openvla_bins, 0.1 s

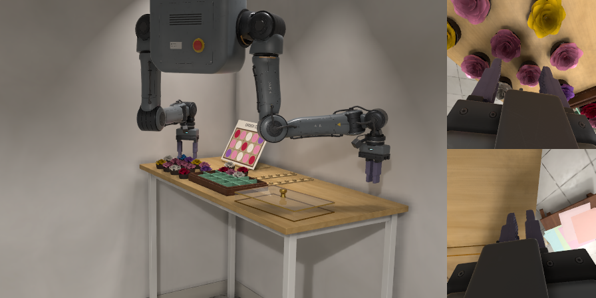R 518 104 1932, -1 99 17, 67 13 -73, 16. L -164 29 2535, -1 99 16, 97 5 -23, 60. Base. Camera 1299, 1 -99 -16

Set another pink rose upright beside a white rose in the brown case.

128 128 128 128 128 128 43 124 127 133 128 128 128 164 128 128 128
